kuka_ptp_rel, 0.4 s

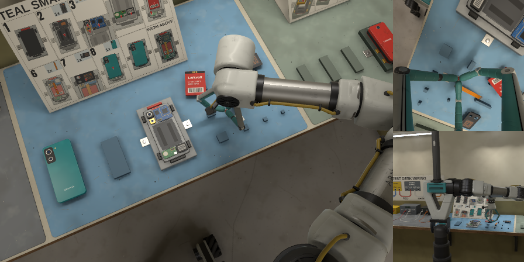R joints 68 69 -81 124 75 -84 56, 468 -324 14, 0 0 -100, 100 -2 0, 5, tips 0 -9 167, 8 4 167, -8 5 167. Torso joints 359. Base. Camera 115 -80 993, 33 -14 -93, -42 -91 -1

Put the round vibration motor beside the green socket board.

PTP_REL {A1 0.57, A2 -8.72, A3 -1.89, A4 4.76, A5 -2.49, A6 -3.46, A7 13.01}
GRIP(0.0)
SET_thumb({thumb_x 0.0, thumb_y 0.5, thumb_z -1.0})
